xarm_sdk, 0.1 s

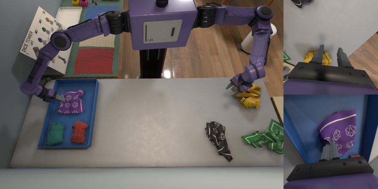R 333 -668 826, 3 45 -89, 6 89 45, 4. L 408 415 933, 0 0 -100, -92 -38 0, 45. Base. Camera 766 -151 1757, -42 2 -91, 8 100 -1
right.set_servo_cartesian([332.9, -668.2, 825.5, 153.1, 0.0, 176.0])
right.set_gripper_position(32)
left.set_servo_cartesian([408.1, 414.7, 932.6, -179.9, -0.2, -67.5])
left.set_gripper_position(406)
base.move(0.0, 0.0, 0.0)

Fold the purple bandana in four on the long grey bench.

right.set_servo_cartesian([333.0, -668.1, 825.5, 153.1, 0.1, 176.0])
right.set_gripper_position(52)
left.set_servo_cartesian([407.7, 415.0, 932.3, -179.9, -0.2, -67.5])
